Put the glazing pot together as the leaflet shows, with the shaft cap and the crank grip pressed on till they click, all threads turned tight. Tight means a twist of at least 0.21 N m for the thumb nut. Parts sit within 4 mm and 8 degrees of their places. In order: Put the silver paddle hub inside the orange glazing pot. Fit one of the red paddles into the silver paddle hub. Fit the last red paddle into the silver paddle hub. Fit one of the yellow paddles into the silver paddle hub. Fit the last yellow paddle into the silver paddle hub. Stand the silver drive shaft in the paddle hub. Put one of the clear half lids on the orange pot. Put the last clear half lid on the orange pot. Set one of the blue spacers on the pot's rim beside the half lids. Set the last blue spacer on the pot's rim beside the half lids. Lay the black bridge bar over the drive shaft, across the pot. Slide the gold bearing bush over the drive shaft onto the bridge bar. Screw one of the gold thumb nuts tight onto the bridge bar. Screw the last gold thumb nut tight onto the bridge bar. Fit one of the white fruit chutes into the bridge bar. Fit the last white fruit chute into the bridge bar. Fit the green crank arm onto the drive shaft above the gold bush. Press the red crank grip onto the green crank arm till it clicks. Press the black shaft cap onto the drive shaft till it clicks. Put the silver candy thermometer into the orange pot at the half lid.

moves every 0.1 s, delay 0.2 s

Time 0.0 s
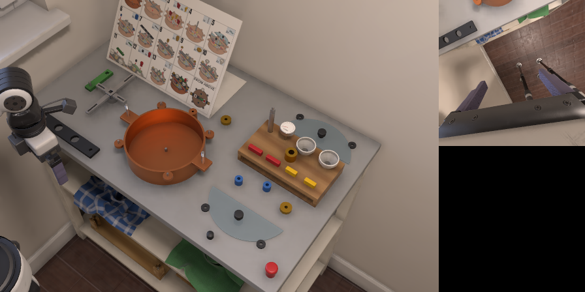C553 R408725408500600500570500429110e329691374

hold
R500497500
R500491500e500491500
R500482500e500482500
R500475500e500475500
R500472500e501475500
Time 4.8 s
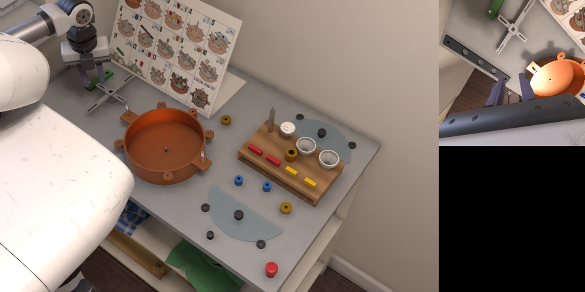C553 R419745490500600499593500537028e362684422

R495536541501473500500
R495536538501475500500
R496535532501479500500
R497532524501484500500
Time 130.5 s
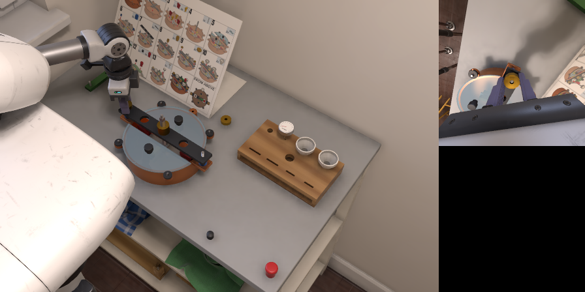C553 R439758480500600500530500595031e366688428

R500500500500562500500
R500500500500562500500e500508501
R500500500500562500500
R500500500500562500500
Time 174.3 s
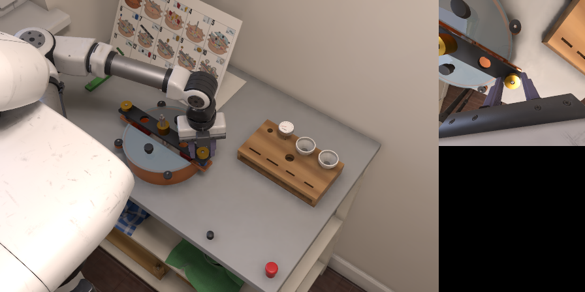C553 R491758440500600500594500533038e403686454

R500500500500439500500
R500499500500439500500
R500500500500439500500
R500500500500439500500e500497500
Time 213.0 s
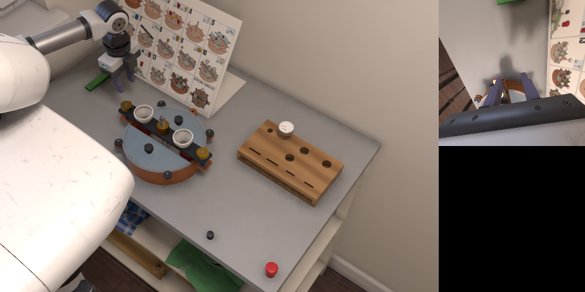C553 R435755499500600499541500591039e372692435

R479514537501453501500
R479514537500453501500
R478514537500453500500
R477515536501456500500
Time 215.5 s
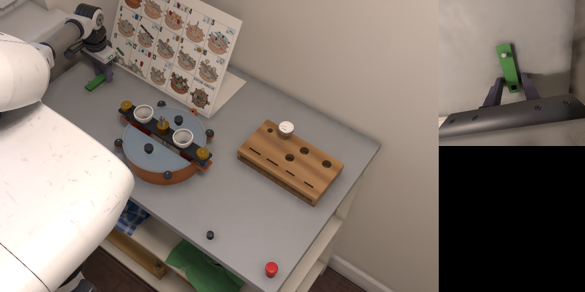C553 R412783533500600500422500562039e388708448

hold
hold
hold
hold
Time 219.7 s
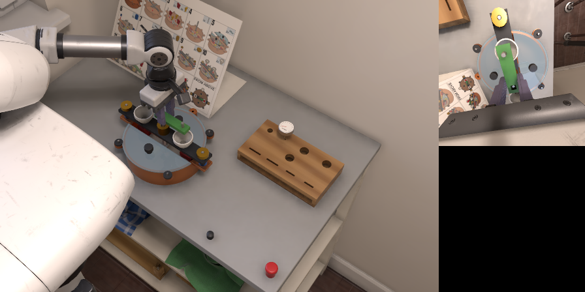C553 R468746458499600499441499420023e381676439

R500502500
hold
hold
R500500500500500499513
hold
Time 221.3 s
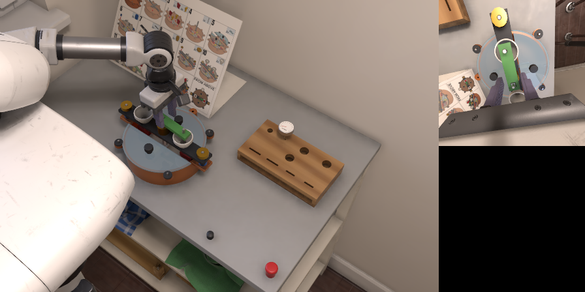C553 R468743457500600500440500420036e381674438

R527496464500531500500
R532507457500537500500e528509522
R532512456500539500500
R532515456500539500500
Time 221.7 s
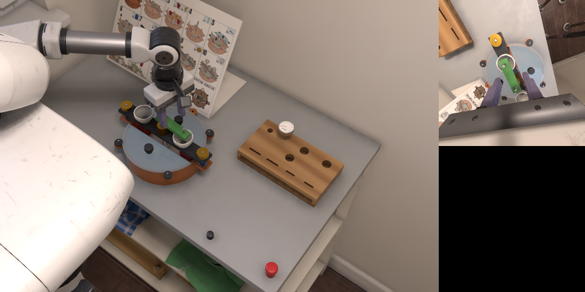C553 R476738447500600500418500443045e388673443

R532515456500538500500
R532515456500538500500
R532515455499538500500
R532515456499538499500
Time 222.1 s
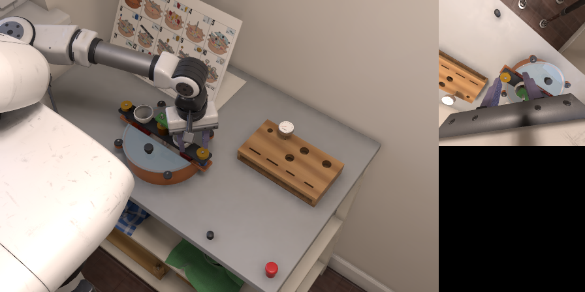C553 R489743429500600500400500494045e406677453

R532515456499538499500e559514514
R532515456500538499500e563514510
R532515456500538500500e567514505
R532515456500537500500e566511500
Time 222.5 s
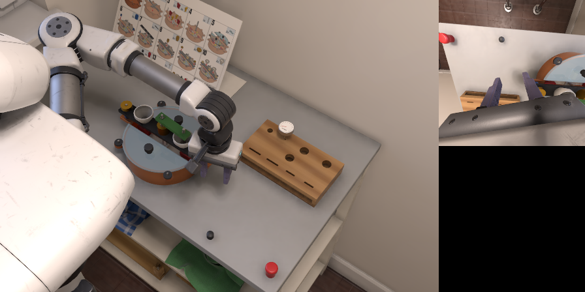C553 R502750411500600500411500546045e430682459

R532515456500537499500
R532515456500538499500
R532515456500538499500
R531516457500537500500
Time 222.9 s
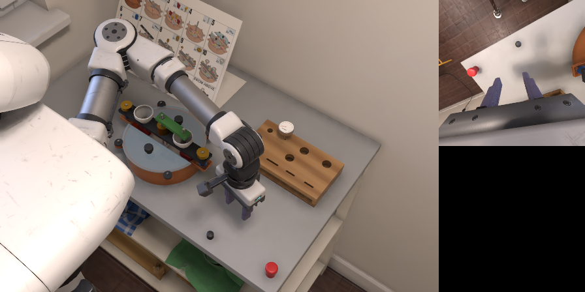C553 R515756394500600500447500585045e457686457

R529518459499535500500
R525521466500529500500
R519522474500522499500
R511520485500514499500
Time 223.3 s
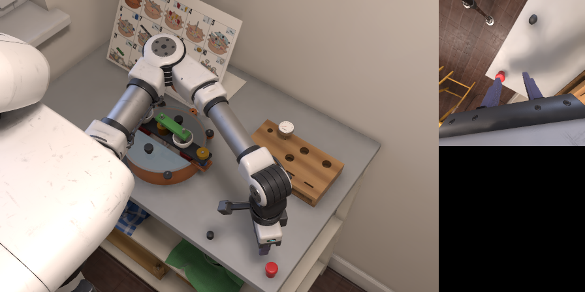C553 R528763377499600500495500600045e479691449

R505516493499507499500
hold
R501503500
hold
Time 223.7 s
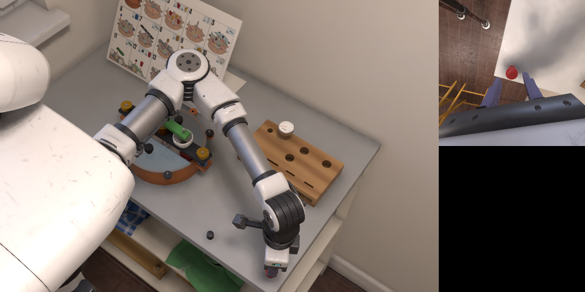C553 R532770371500600500512500599045e485695446

R500500500
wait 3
R499505501
R499512501
R499518501
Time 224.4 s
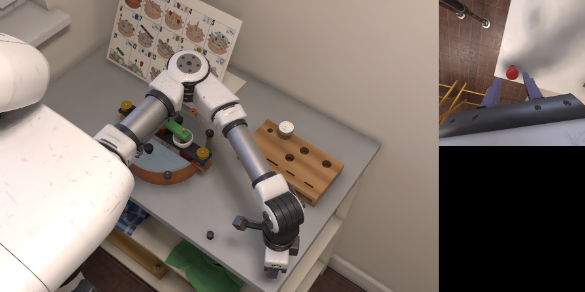C553 R532771371500600500512500599045e485695446

R500520500
R500518500
R500512500
R499506500
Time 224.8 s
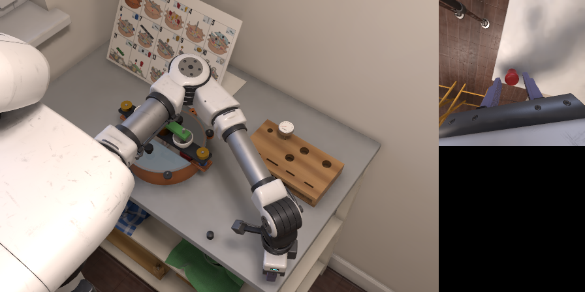C553 R532778371500600500512500599045e485699446

hold
hold
R500500500500500500460
R500500500500500500460
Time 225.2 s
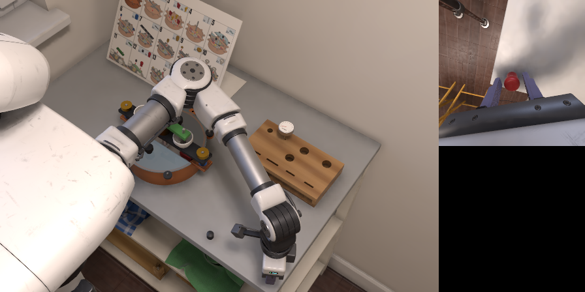C553 R532780371500600500512500599045e485700446

R500500500501500500460
hold
hold
hold
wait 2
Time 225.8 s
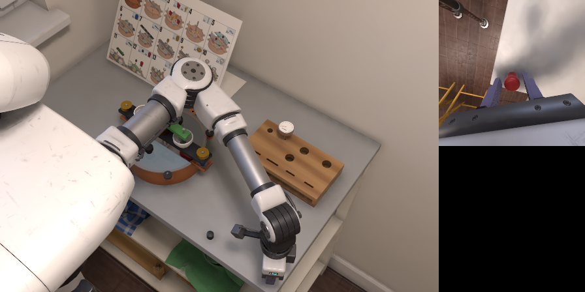C553 R532780371500600500512500599040e486699445

R500500500499500500468
hold
hold
hold
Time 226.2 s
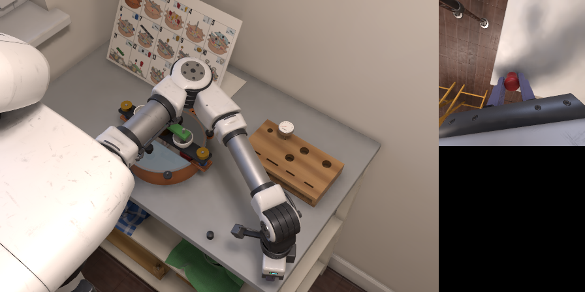C553 R532780371500600500512500599028e485700446

R500491501501501501500
R498480504501503501500
R490470515500512501500e482484510
R482466528500521501500
R476468538500529501500
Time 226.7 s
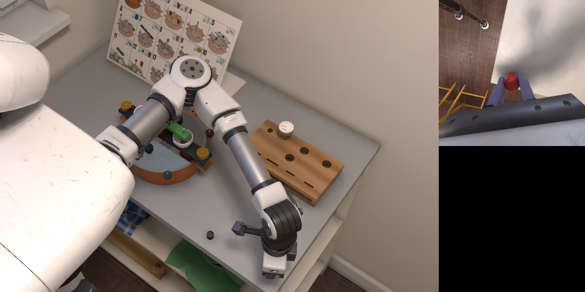C553 R530773374499600500519500598028e483696447

R473471542501532502500
R472475543501534502500
R472476544501534503500
R471477545500534503500
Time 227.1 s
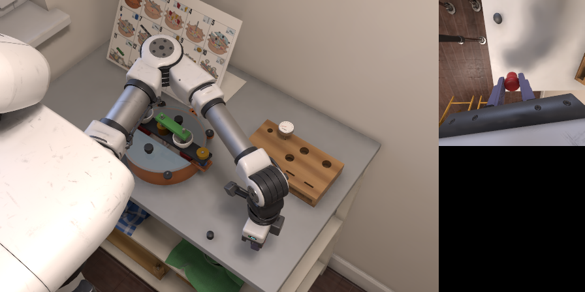C553 R521762387498600501553500585028e463687456

R471477545500535503500
R471478545500535503500
R471478544500535503500
R471477544500535503500
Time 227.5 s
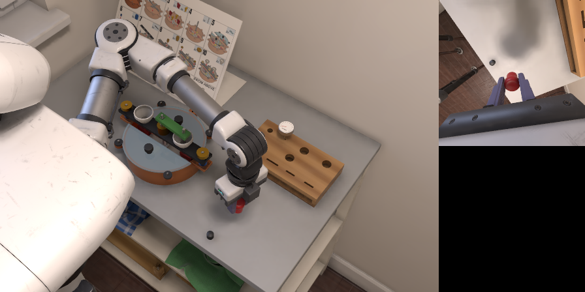C553 R509753405496600503586502551028e439683459

R471477545499535504500e449502496
R472477545499535504500
R472478545499535504500
R471478545499535504500
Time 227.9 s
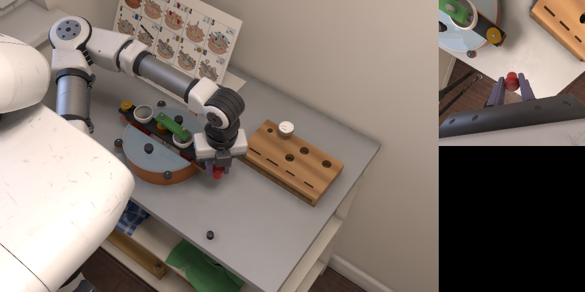C553 R497744423493600504600506505028e417684458

R471480544499534504500e461488485
R474488540499532504500e467488486
R478497534499527503500e475497489
R486506522499518502500
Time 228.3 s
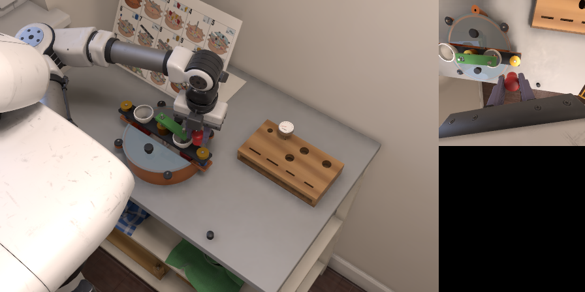C553 R486735441491599506591511459028e401681452

R494511511500509501500
R499508503
hold
hold
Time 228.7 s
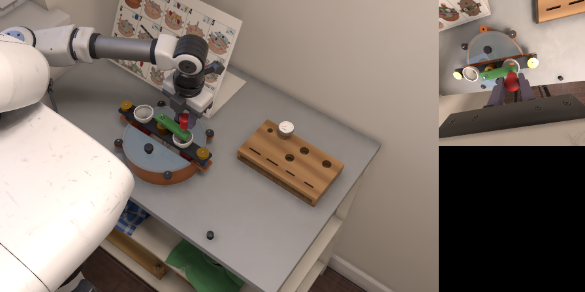C553 R481738449490599507579512440028e397684451

hold
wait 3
R499502500
R498504500501500500500
R498506501
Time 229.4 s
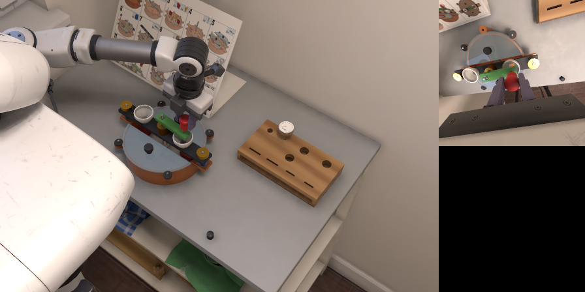C553 R481738449490599507579513440028e397684451

R499506501
R499508501
R499511501
R499511501
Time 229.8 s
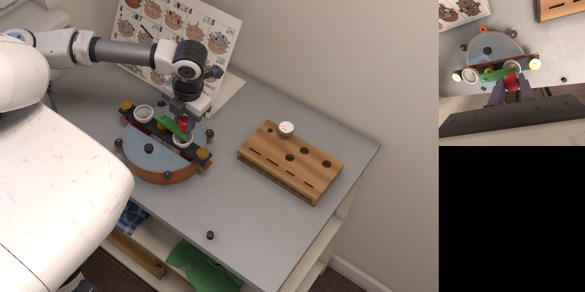C553 R480740449490599508579513440028e396685451

R499509500
R499505500
hold
hold
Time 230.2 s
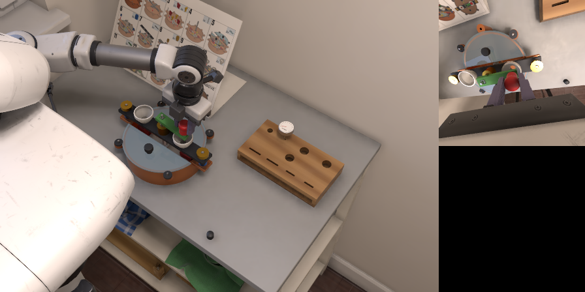C553 R480744449490599508579513440028e396687451

R501502500503500504500
R502505500506500509500
R502507499508500511500
R501508500507500510500e527479505
